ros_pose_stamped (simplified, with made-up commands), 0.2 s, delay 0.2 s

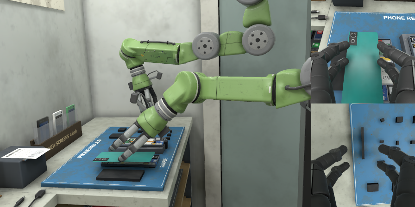R 456 -278 85, -28 5 -96, 1 100 5, 56, tips 18 -36 147, 18 36 146, -18 36 147, -18 -36 146. L 453 126 73, 77 0 -64, 0 -100 0, 49, tips 18 33 147, 18 -32 146, -18 -37 147, -18 38 147. Base. Camera 195 910 349, 19 -96 -19, -98 -19 -5
right_pose: {position: {x: 0.4555, y: -0.2777, z: 0.0848}, orientation: {x: 0.001, y: -0.990, z: -0.025, w: 0.141}}
right_gripper: {position: 0.0558}
right_thumb: {thumb_x: 0.0184, thumb_y: -0.0360, thumb_z: 0.1468}
right_index: {index_x: 0.0184, index_y: 0.0358, index_z: 0.1464}
right_middle: {middle_x: -0.0184, middle_y: 0.0363, middle_z: 0.1467}
right_ring: {ring_x: -0.0184, ring_y: -0.0364, ring_z: 0.1464}
left_pose: {position: {x: 0.4532, y: 0.1261, z: 0.0725}, orientation: {x: -0.906, y: 0.000, z: -0.424, w: 0.001}}
left_gripper: {position: 0.0491}
left_thumb: {thumb_x: 0.0183, thumb_y: 0.0327, thumb_z: 0.1466}
left_index: {index_x: 0.0184, index_y: -0.0324, index_z: 0.1464}
left_middle: {middle_x: -0.0184, middle_y: -0.0370, middle_z: 0.1470}
left_ring: {ring_x: -0.0184, ring_y: 0.0376, ring_z: 0.1473}
base: {forward: 0.0000, left: 0.0000, turn_left: 0.000}

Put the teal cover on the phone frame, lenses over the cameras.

right_pose: {position: {x: 0.4561, y: -0.2777, z: 0.0845}, orientation: {x: 0.001, y: -0.990, z: -0.024, w: 0.141}}
right_gripper: {position: 0.0556}
right_thumb: {thumb_x: 0.0184, thumb_y: -0.0361, thumb_z: 0.1468}
right_index: {index_x: 0.0184, index_y: 0.0357, index_z: 0.1464}
right_middle: {middle_x: -0.0184, middle_y: 0.0369, middle_z: 0.1468}
right_ring: {ring_x: -0.0184, ring_y: -0.0361, ring_z: 0.1463}
left_pose: {position: {x: 0.4508, y: 0.0275, z: 0.0742}, orientation: {x: -0.906, y: 0.002, z: -0.423, w: -0.005}}
left_gripper: {position: 0.0496}
left_thumb: {thumb_x: 0.0183, thumb_y: 0.0329, thumb_z: 0.1466}
left_index: {index_x: 0.0184, index_y: -0.0325, index_z: 0.1465}
left_middle: {middle_x: -0.0184, middle_y: -0.0185, middle_z: 0.1430}
left_ring: {ring_x: -0.0184, ring_y: 0.0180, ring_z: 0.1432}
